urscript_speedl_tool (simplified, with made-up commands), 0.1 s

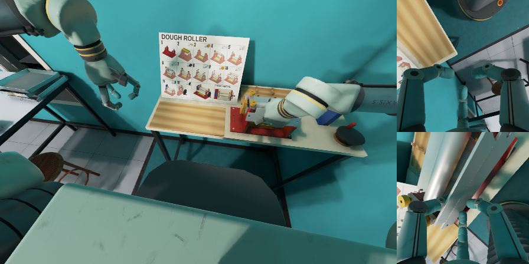R 266 406 340, 8 88 48, -14 48 -87, 30, tips 0 -34 147, 14 9 147, -17 10 146. L -257 315 346, 1 100 0, -13 0 -99, 35, tips 0 26 133, 22 -13 132, -22 -13 133. Base. Camera 513, 0 82 57, 100 0 0

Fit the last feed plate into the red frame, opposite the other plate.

right: speedl(in_tool([0.013, -0.003, -0.007, -0.23, 0.00, 0.00]), a=5)
right: rq_move(181)
right: set_thumb([0.000, 0.000, 0.000])
right: set_index([0.000, 0.000, 0.000])
right: set_middle([0.000, 0.000, 0.000])
left: speedl(in_tool([0.000, 0.000, 0.000, 0.00, 0.00, 0.00]), a=5)
left: rq_move(191)
left: set_thumb([0.000, 0.000, 0.000])
left: set_index([0.000, 0.000, 0.000])
left: set_middle([0.000, 0.000, 0.000])
set_base([0.000, 0.000, 0.00])
